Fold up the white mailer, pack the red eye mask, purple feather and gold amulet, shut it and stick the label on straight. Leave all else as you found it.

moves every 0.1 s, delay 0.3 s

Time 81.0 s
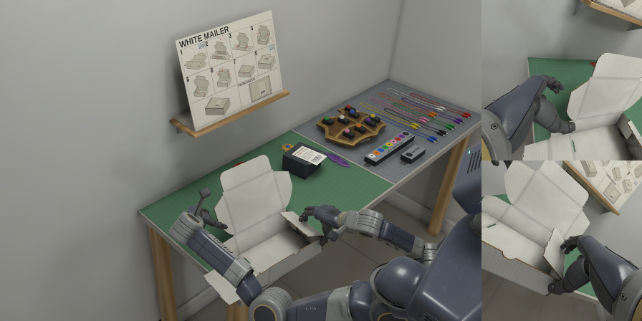C535 R555780543474593526446464576081t515500624i524598624m507593626r490541565l479539559e644790519 L477763538563564544566486426077t515499624i524407625m507407625r490460566l479461560e515755446

L525488472505501504500
L523491473505501505500
L521495476505501505500
L519497478505501504500
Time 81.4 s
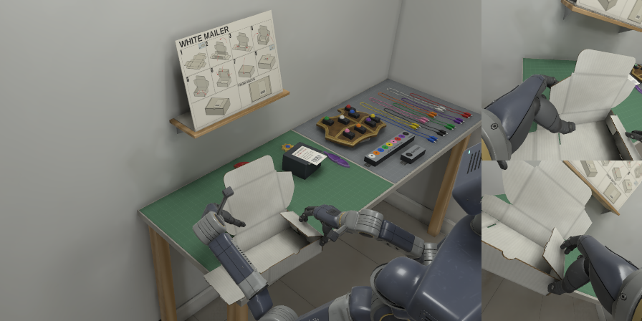C535 R555780542474593526446464576081t515500624i524598624m507593626r490541565l479539559e644790519 L490759534560564548567492426078t515499624i524406625m507407625r490460566l479461560e519765440

L517499480504501503500
L514500484503501503500i499501500
L508500491
hold
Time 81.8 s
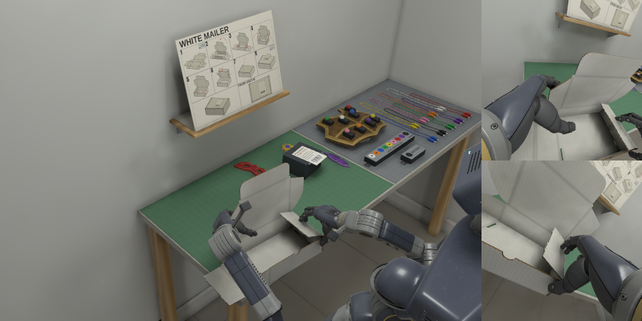C535 R555780542474593526446464576081t515500624i524598624m507593626r490541565l479539559e644790519 L498757523556564553567503426078t515499624i524406625m507407625r490460566l479461560e525775432

R501503500 Li500502500
L501500501500500500500i501502500
hold
R500504501498499499500
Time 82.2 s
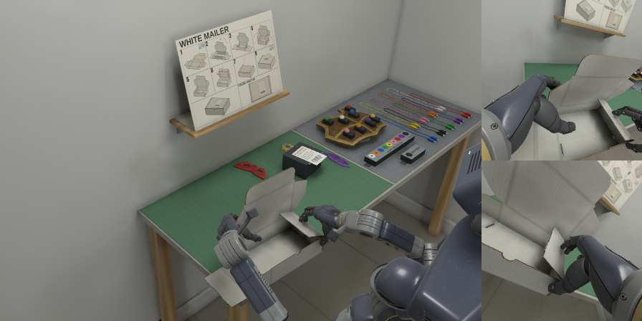C535 R555780542474593526446464576081t514500624i524598624m507593626r490541565l479539559e644790519 L501757520555564554567505426078t515499624i523406625m507407625r490460566l479461560e528778429

R498506503495494497500
R496507503495489495500
R495508500499484495500t500501500
R496509497502482495500
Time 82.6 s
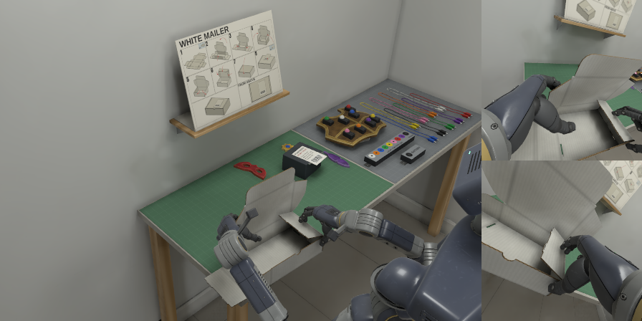C535 R554780543474594524444466575081t514499624i524597625m506593625r490541565l479539559e644790520 L501757520554564554567505426077t515499624i524407625m507407625r490460566l479461560e528778429

R498511496502482496500
R500512496500485497500 Li500500501
R501508498499492499500
hold
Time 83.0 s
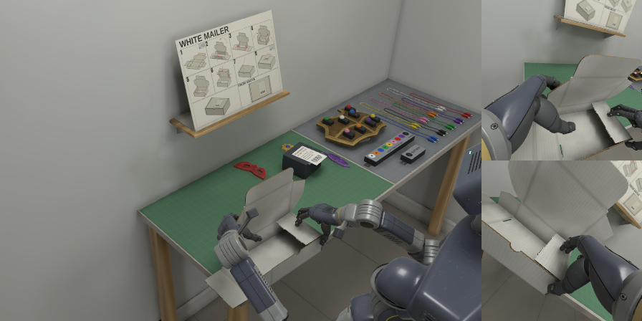C535 R552781543476595519426469559082t515498624i524593625m505596625r490541565l479539559e645789522 L501757520555564554567505426077t515499624i524407625m507407625r490460566l479461560e528778429

Li500500499
hold
L497499500500499500500
L486498499498496498500e491492498
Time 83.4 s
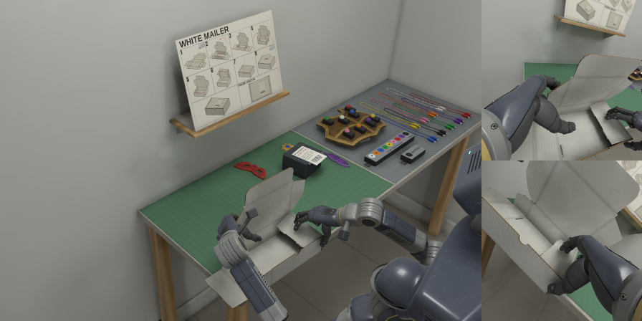C535 R552783542475595517419470551082t515498624i524593625m506596625r490541565l479539559e648790522 L501757520555564554567505426077t515499624i524407626m507407625r490460566l479461560e528778429

L475497496497495497500
R501503499499500499500 L468498486498497498500
L467499478498500500500
L475502475497504503500
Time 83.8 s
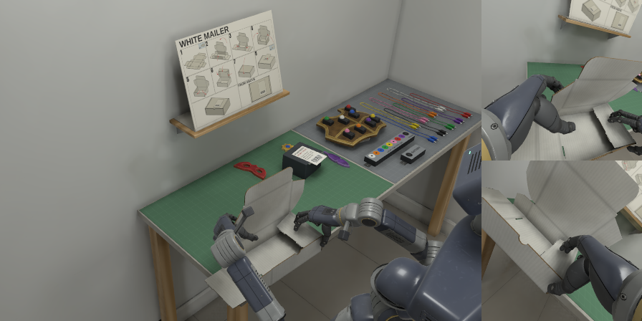C535 R552783542475595517419470551082t515498624i524593625m507596625r490541565l479539559e648790522 L496757520554564554569503428077t515499624i524407625m507407625r490460566l479461560e527777429

L487505475495509506500
L502510476492515511500
L514512478490520515500
L519511483491521516500
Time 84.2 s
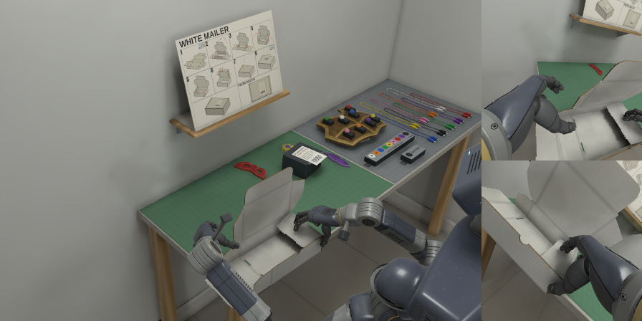C535 R552783542475596516419470550082t515498624i524593625m506596625r490541565l479539559e648790522 L484758511554567550567501426077t515499624i524407625m507407625r490460566l479461560e522771427

L521508489493522517500
L524507495495524520500e498496496
L527506499496526522500
L529505503497527522500
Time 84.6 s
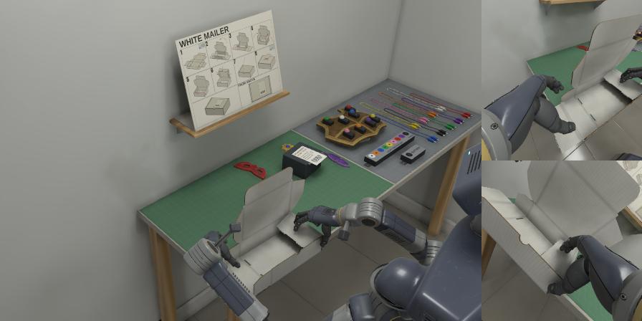C535 R552783542475596516419471550082t515499624i524593625m507596625r490541565l479539559e648790522 L489763501548584525542503409077t515499624i524407625m507407625r490460566l479461560e519768424

L530505507499527522500
L531505510500527520500
L530505513499525517500
L527505517499521512500
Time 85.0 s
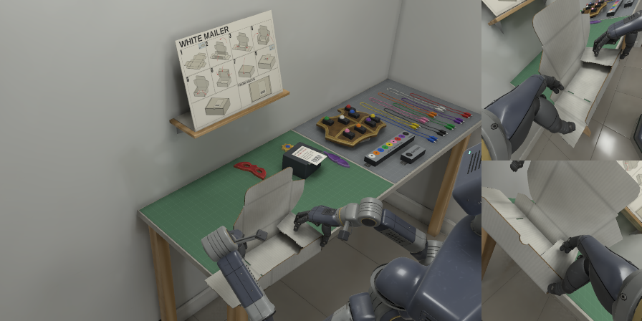C535 R552783542475596516419471550082t515499624i524593625m507596625r490541565l479539559e648790522 L499766500523597506502506400077t515499624i524407625m507407625r490460566l479461560e519767423

L525505522500519507500
L528506532501520503500e496492523
L529511538500520500500
L523521533500517499500
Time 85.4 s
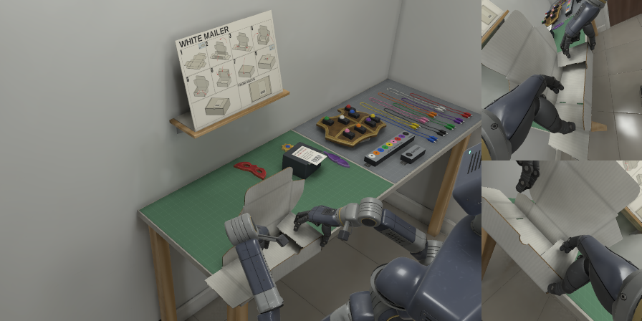C535 R552783542475596516419471550082t515499624i524593625m507596625r490541565l479539559e648790522 L511769506501600501466502406077t515499624i524407625m507407625r490460566l479461560e519768427

L516532524501513500500
R501503500 L508542515501509500500
L502544508500506500500
L500535503500503500500
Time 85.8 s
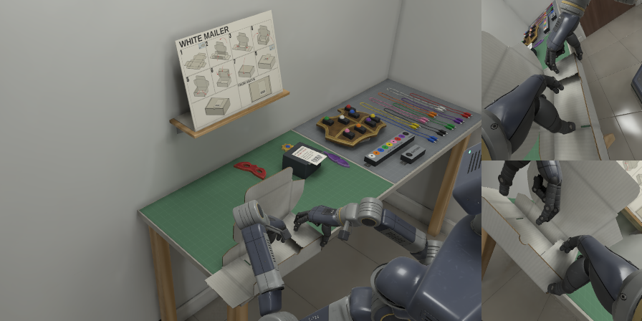C535 R552783542475596516419470550082t515499624i524593625m507596625r490541565l479539559e648790522 L521777521501600501441501420077t515499624i524407625m507407625r490460566l479461560e519765438

L501523500
L501518499
R503504500499497500500 L500516499
R507506500499486501500 L500516499
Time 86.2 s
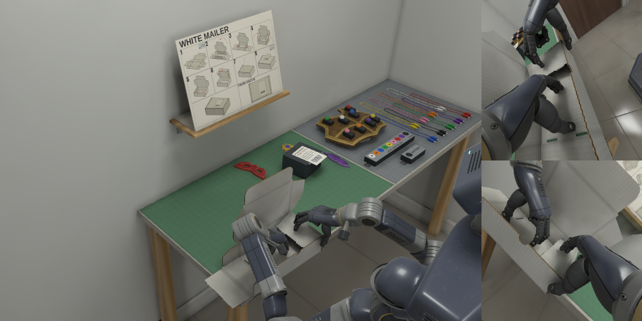C535 R552783542475596516419470550082t515499624i524593625m507596625r490541565l479539559e648790522 L523794524501600501434502425077t515499624i524407625m507407625r490460566l479461560e524771439

R510507501500476502500t500499500i500502500m499498500e525506498 L499516499
R510506502500473502500t500498500r500500501l500500501 Lt500498501
R508505503499472501500i500502500 L499516498
R503504506499471500500 Lt499497501i500499501m499498502
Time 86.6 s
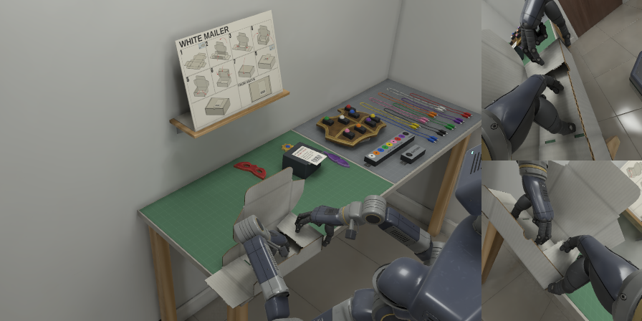C535 R554784541472595513413469537081t515500624i524593625m507598625r490541565l479539559e651791521 L523795524499600502434501424079t515501624i524407625m507408624r490460566l479461560e524772439

R500503509500470499500m500495500
R497502510501469498500
R495502509503470497500m501495501 Lt499497501i499499500
R493502507506473497500 Lm499497502
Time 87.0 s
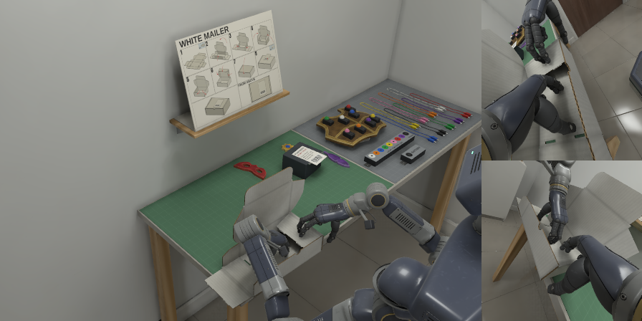C535 R557785543467595500406467497085t515498624i524596625m506598625r490541566l479539560e658790525 L523794525500600502434501424078t515501624i524407626m507408625r490460566l479461560e524772439

R492502505510477498500 Lt499496501
R493503502514483499500
R494506499518489501500 Lm499496501
R496508497524495505500m500499500 Lt499495500
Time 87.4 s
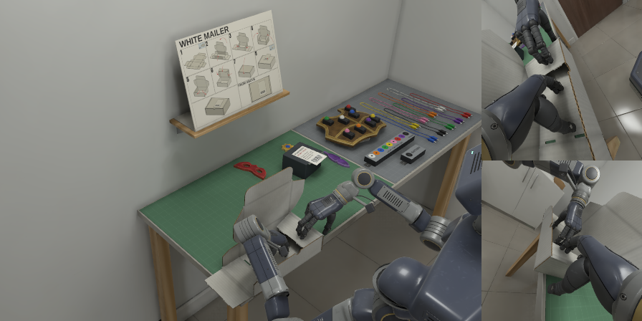C535 R556785546472596493413471459083t515498624i524596625m506595625r490541566l479539560e653780538 L523794525500600502434501425078t515501625i523407626m507408625r490460566l479461560e524772439

R497508497524499507500
R498505498514501504500m500501500 Lm498496501
Rm500502500 Li501501499
R499502500i500498501m500502500 Lm499496502
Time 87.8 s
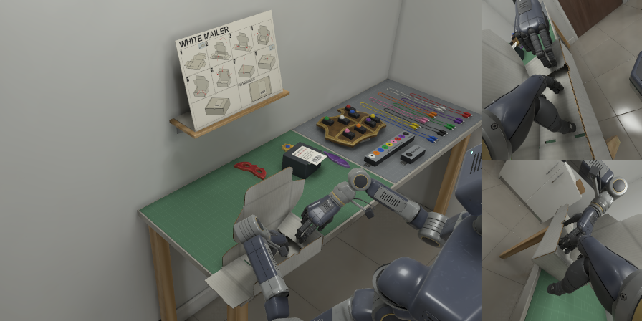C535 R553787547467593519424486437083t515498624i523597625m507593626r490541566l479539560e652778541 L523794524500600502434501424079t515501624i523406626m507407625r490460566l479461560e524772439

Lt499495501
Rt502512500i498500500m497489499
Rt504527500m497485500
Rt503530501i498498500m497492503
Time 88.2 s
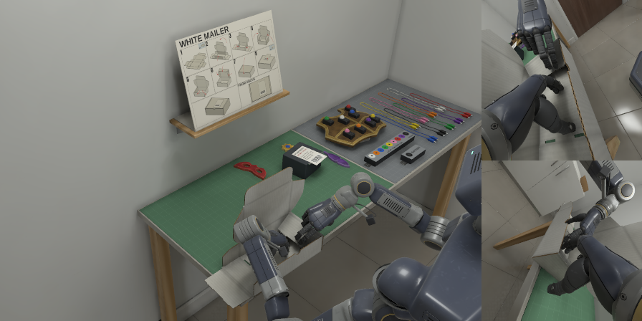C535 R553787547465590526424489436084t515498624i523597625m507595626r490541566l479539560e654780539 L523794524500600502434501425078t515500624i524407625m506407625r490460566l479461560e524772439

Rt502524500i499485501m497492503
Rt502517500i500482501m497492503 Lm499496501
Ri503491503m497491503
Rt501514497i504494502m500491502 Lt498495500
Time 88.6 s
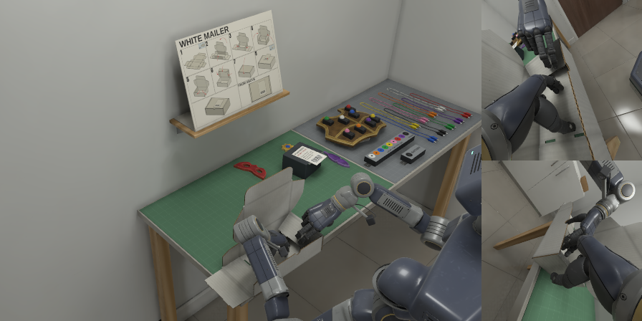C535 R553787546465590526424489436051t518525625i521595625m503586627r490541566l479539560e654780539 L523794524500600502434501425078t515500624i524407625m506407625r490460566l479461560e524772439

Rt501519494i503495501m502489500 Lm499495501
Rt500519494i502494500
Rt499520493 Li500500501
Rt499520493i501495501 Lt498494501m499495502
